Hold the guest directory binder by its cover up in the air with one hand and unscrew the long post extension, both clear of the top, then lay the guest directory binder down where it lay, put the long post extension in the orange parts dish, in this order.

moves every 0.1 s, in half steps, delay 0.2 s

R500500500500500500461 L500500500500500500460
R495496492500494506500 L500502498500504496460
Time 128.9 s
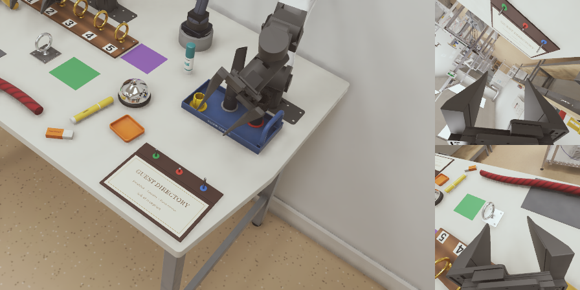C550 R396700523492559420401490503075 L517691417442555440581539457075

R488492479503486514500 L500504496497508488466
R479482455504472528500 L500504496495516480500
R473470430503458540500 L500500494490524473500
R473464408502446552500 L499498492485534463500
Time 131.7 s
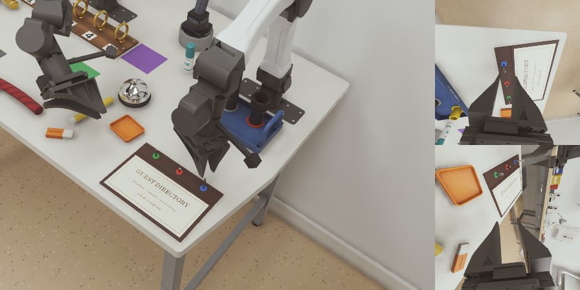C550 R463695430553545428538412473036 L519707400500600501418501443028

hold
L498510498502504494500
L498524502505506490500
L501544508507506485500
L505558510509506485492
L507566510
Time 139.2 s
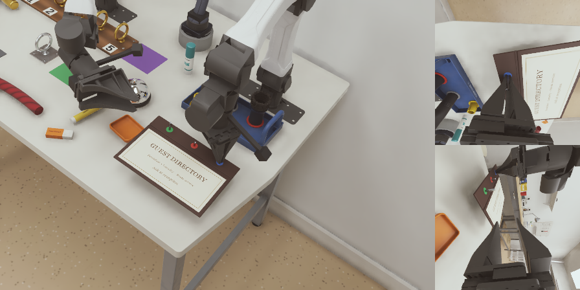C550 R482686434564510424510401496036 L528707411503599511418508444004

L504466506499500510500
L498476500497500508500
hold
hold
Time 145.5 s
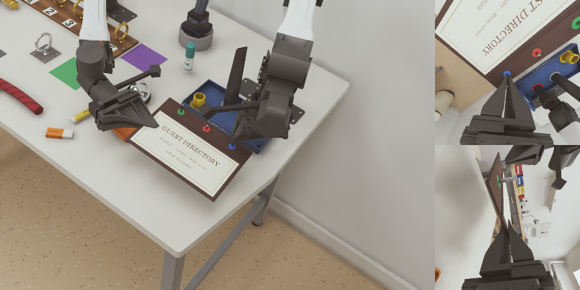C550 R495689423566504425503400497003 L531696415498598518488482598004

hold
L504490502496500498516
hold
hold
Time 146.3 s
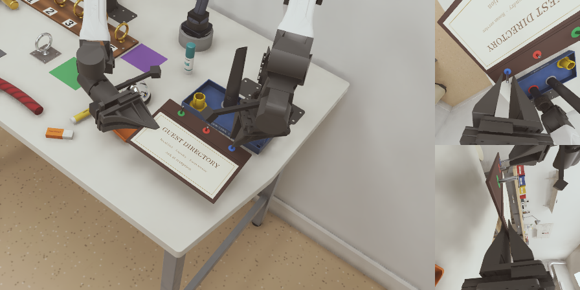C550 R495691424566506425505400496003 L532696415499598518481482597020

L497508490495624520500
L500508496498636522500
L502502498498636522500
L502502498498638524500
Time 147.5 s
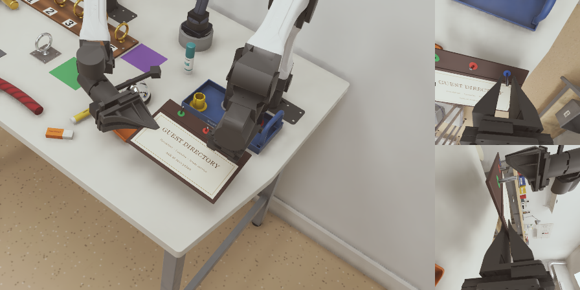C550 R495691424566506425505400496003 L533697416499599516580511441020

L496496498496636524500
L496496496496634522500
L496496496496636522500
L496498498496632522500
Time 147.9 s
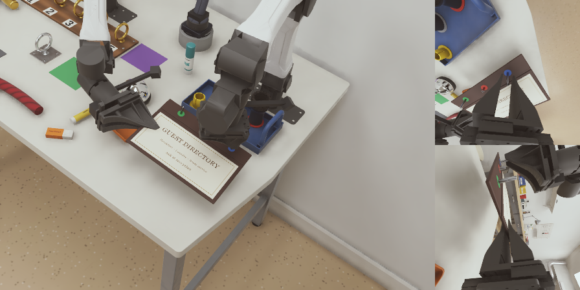C550 R495691424566506425505400496003 L533697415499599516492515402020

L498498500497618520500
L500498500497598516480
L500498502499562510500
hold
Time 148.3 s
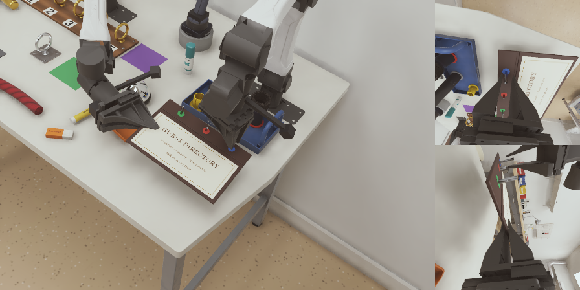C550 R495691424566506425505400496003 L533697414499599515429510430019

hold
L500498502498494502500
L498500498500454496500
L494500498501410488500
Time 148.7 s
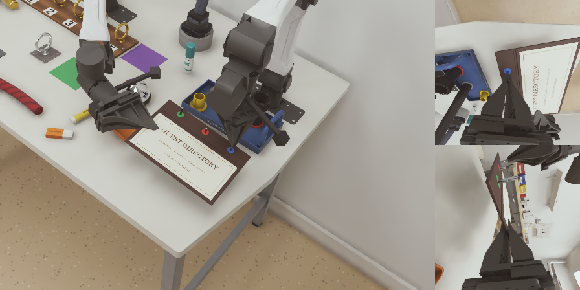C550 R494691423565506424505400496003 L533697414499599515417508444004

L498500498505378480500
L502502502504366478500
L502502504504366476500
L502500504504366476500
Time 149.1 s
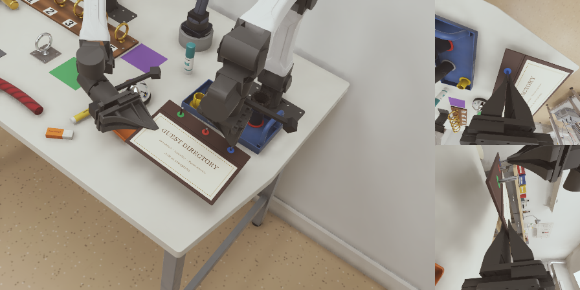C550 R494691423565507424506400496003 L533697414498599516473515405004

L500500502502364478500
L500502504502362478500
L500502504502362476500
L498502502504362478500
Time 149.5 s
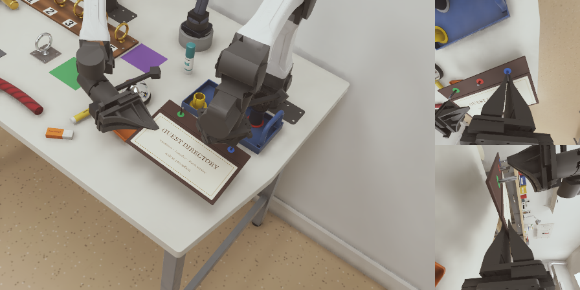C550 R495691424566507425506400496003 L533697415499599515548514413004

L498496506504362478500
L501490510502362478500
L501488508502364478500
L500486506503362480500
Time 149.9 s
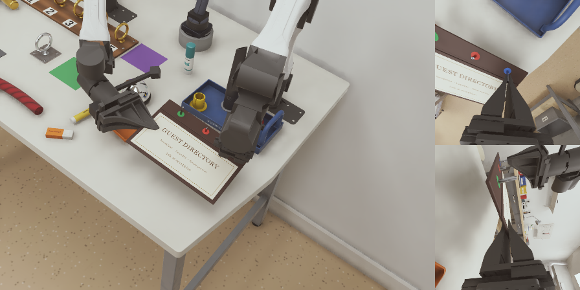C550 R495691424566507425506400496003 L533697415500599516600501495004

L500482506501362480500
L500480504498364478500
L500482502498364478500
L500484502499366480500
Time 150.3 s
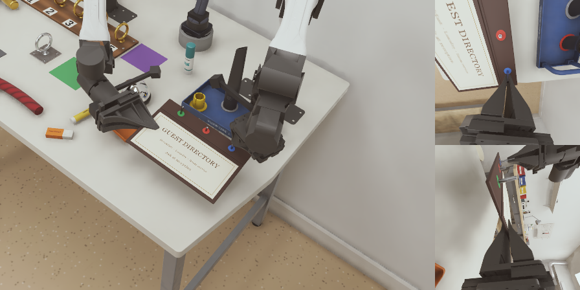C550 R495691424566506425505400496003 L533696416500599517574489566004

L498486502499380484500
L496486502499400486500
L498488502499436492500
L498490502498470496500
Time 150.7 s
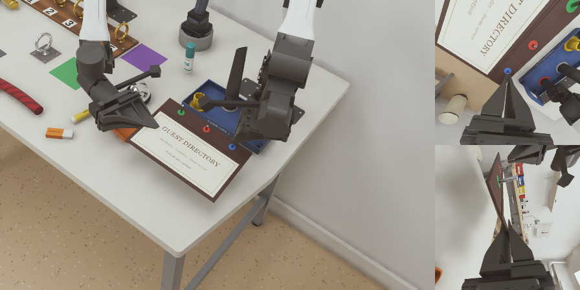C550 R495690423566505425504400497003 L532695416500599517502483599004

hold
L498490504
hold
hold
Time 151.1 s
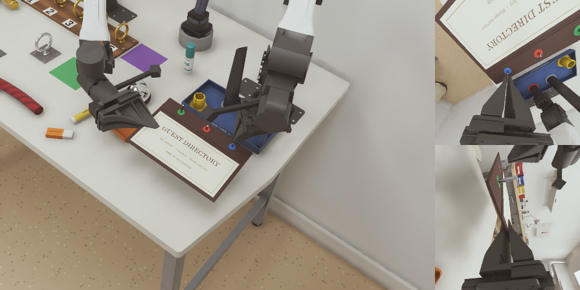C550 R495690423566505425503400497003 L532695416500598518481483597004

L498490504496498502516
hold
hold
hold
L498502498498524506500
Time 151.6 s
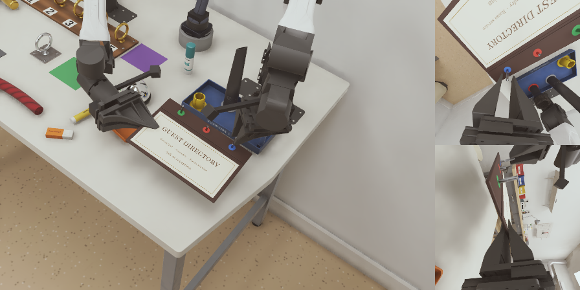C550 R495690424566506425504400496003 L532695416500599516481484597020

L499514490497568512500
L499520488497608518500
L497518490498628522500
L498508496498634522500
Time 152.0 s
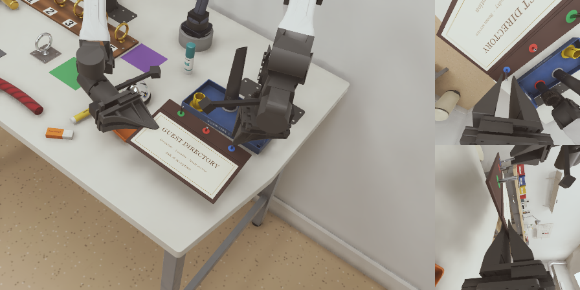C550 R495691424566506425505400496003 L532696415500599516518484597020

L498502498498636524500
L496500496498636524500
L494502496498638524500
L496502496498638524500
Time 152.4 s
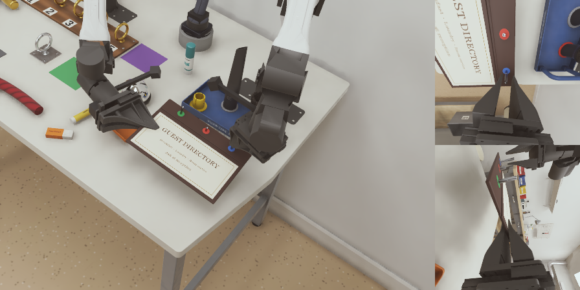C550 R495691424566506425505400496003 L533697416499599516582491557020

L496502494498636524500
L498500496498636524500
L498498500498638524500
L498498500496636524500
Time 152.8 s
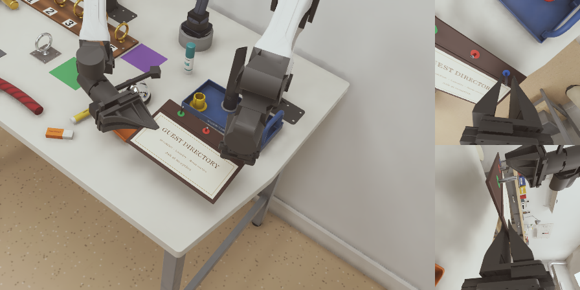C550 R495691424566506425505400496003 L533697416499599516592507462020

L498498498496636524500
L498496498496636524500
L496496498496636522500
L496496498496636522500
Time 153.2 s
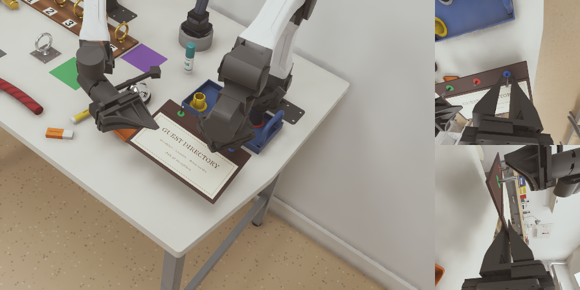C550 R495691424566506425505400496003 L533698415499599516538515409020

L496496500496636522500
L498498498496628522500
L500498500497614518500
L498498500497584514480
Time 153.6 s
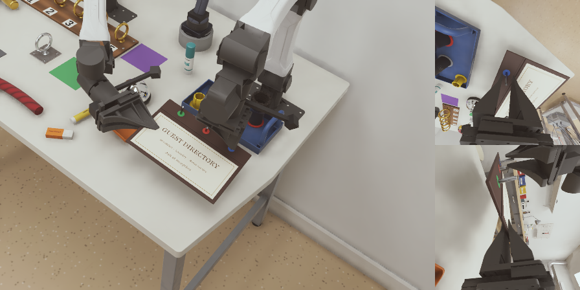C550 R495691424566506425505400496003 L533697414498599515452512413020

L500498502499544508500
hold
hold
L500498500500476498500
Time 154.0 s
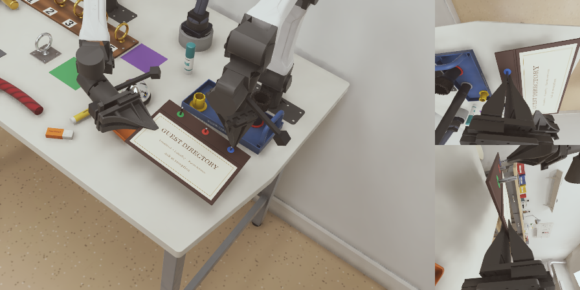C550 R494691423565506424505400496003 L533698414498599515417507444004

L496500498501432490500
L498502496503392484500
L502502498505372480500
L504502500504364478500
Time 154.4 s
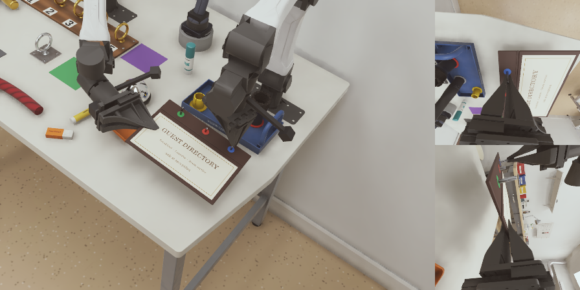C550 R495691423565507425506400496003 L533697414498599515443511419004

L502502502504364476500
L502500502502364476500
L502500502502362476500
L502500502502362476500
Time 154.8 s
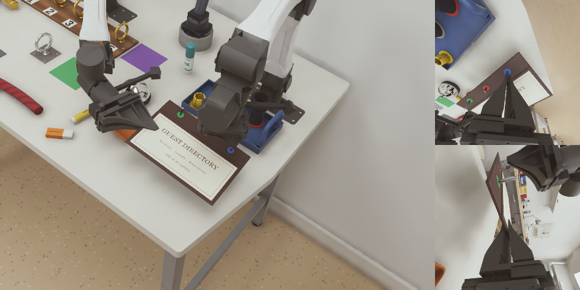C550 R494692423565507425506400496003 L533697414499599515517515403004

L500502502504362476500
L500498506504362478500
L503492510502364478500
L505490512502362478500
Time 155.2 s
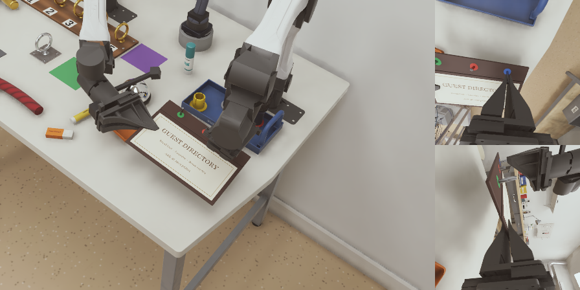C550 R495692423565507425506400496003 L533697415499599515592507462004

L505486510502362478500
L505484508502362478500
L504482504500362478500
L504482502500364478500
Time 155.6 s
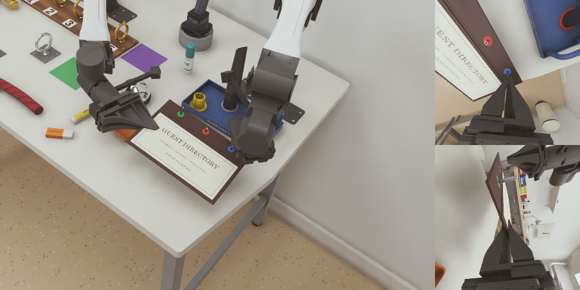C550 R495691424566507425505400496003 L533697416499599516592495538004

L506482502500364478500
L504486502500372478500
L502488502499386480500
L502488502499418486500
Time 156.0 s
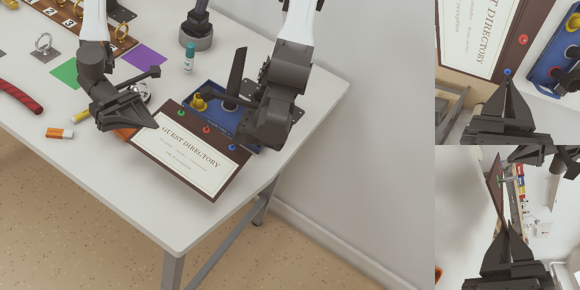C550 R495690423566505425504400497003 L532696416499599517528484595004

L504488502497456492500
hold
hold
L502490504496498500516
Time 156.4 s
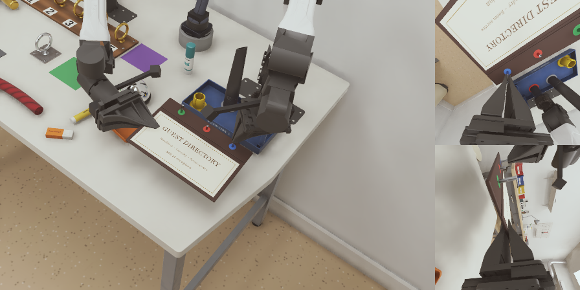C550 R495690423566505425503400497003 L532695415499599517482483597004

hold
hold
hold
L502498502500506500500
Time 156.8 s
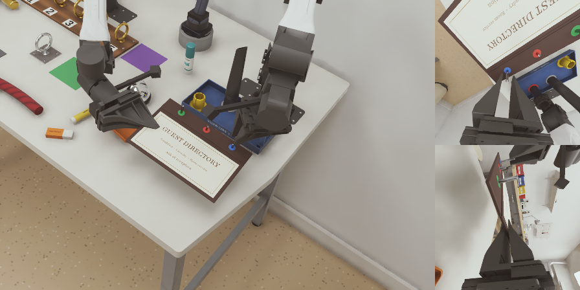C550 R495690423566506425504400496003 L532695415499599516481484597020

L502508494498546506500
L499518488495590514500
L499520488495620518500
L500512494497632520500
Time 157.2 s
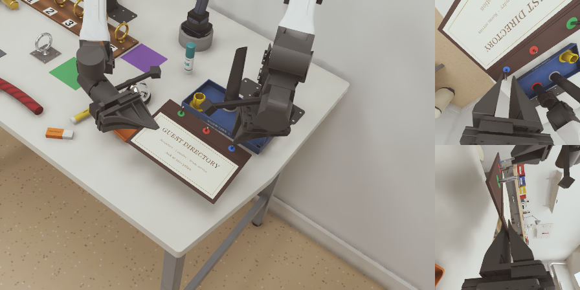C550 R495691424566506425505400496003 L532695416499599516499484599020

L500504498499634520500
L500500498498638522500
L498502500498638524500
L498502498500638524500
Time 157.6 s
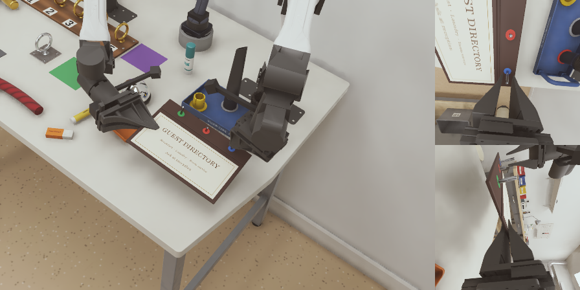C550 R495691424566506425505400496003 L533697416499599516574490566020

L498502496500636522500
L498502496498636522500
L500498500498636524500
L502496502498636524500
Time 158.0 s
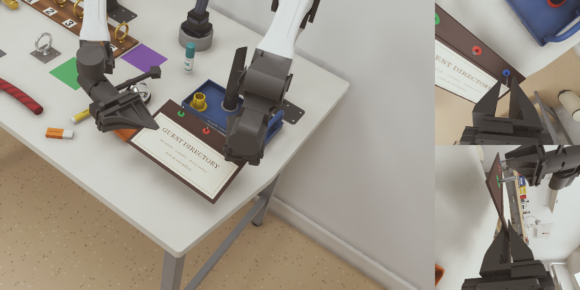C550 R495691424566506425505400496003 L533697416499599516598503483020

L500496498496636524500
L498496498494638525500
L496496498496636524500
L496496498496636522500
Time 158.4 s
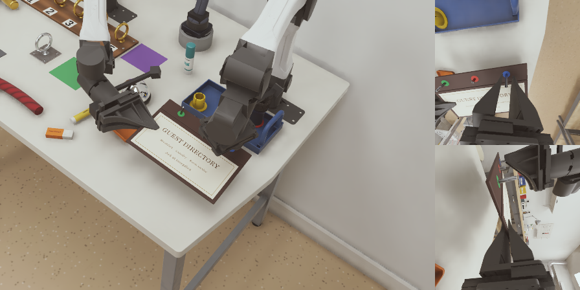C550 R495691424566506425505400496003 L534698415499599516548514413020

L494498498496636522500
L494500500498634522500
L496498500497620518500
L498498500497600516480
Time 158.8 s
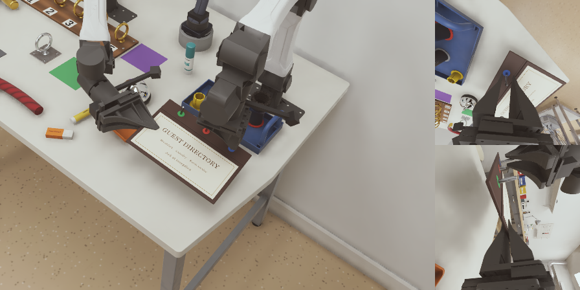C550 R495691424566506425505400496003 L533698414498599515452512413020

L500498502499562510500
L502498502500528504500
hold
L500498500498494500500
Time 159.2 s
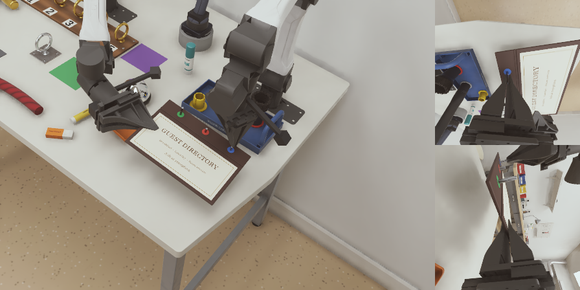C550 R494691423565506424505400496003 L533698414499599515418508443004

L498498498500454494500
L496500496501408488500
L500500496503378480500
L502500498504368478500
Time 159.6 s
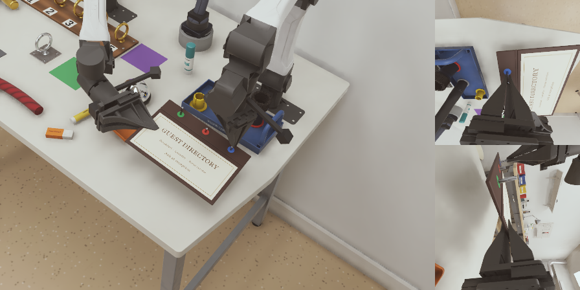C550 R494691423565506425505400496003 L533698414498599515435510424004

L504500502502366476500
L502502504502364476500
L502502504502362476500
L500504502502362478500
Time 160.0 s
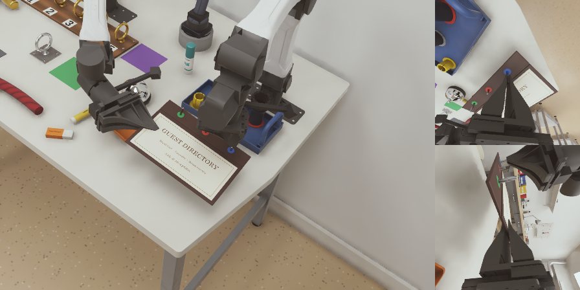C550 R494691423565507425506400496003 L533697414499599515506515401004

L500502502502362478500
L500500502502362478500
L500496506502364478500
L503490508502362478500
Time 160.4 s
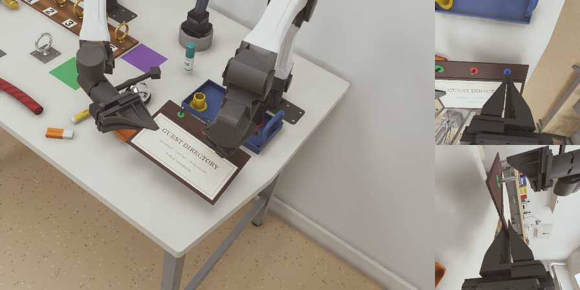C550 R495692424566507425506400496003 L533697415499599515582510443004

L505488508502364478500
L504486506500364478500
L504482504500364478500
L504482504500362478500
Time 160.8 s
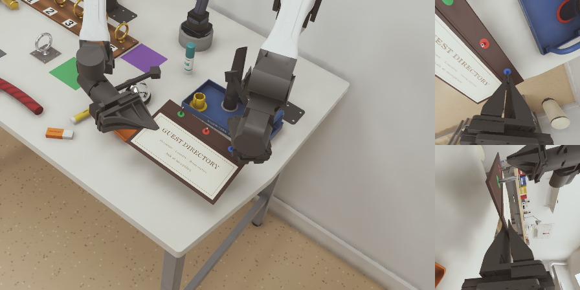C550 R495691424566507425505400496003 L533697416499599516596496528004

L504482502498364478500
L504484502498368478500
L502486504499380480500
L500488506499400484500
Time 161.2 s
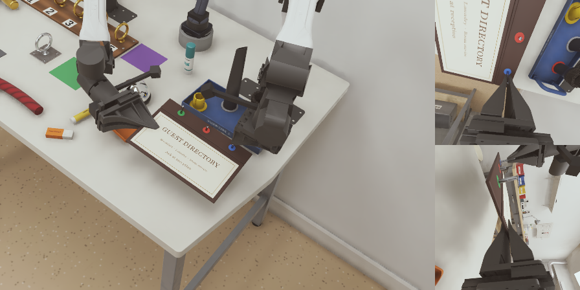C550 R495690423566505425504400497003 L532696416500599516528485595004

L502488506499436490500
hold
hold
L500490504498498500500
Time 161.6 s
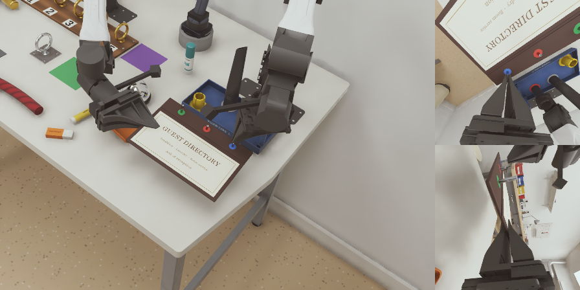C550 R495690423566505425503400497003 L532696416500599516482484597004

hold
hold
L500490504498498500516
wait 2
L500490504
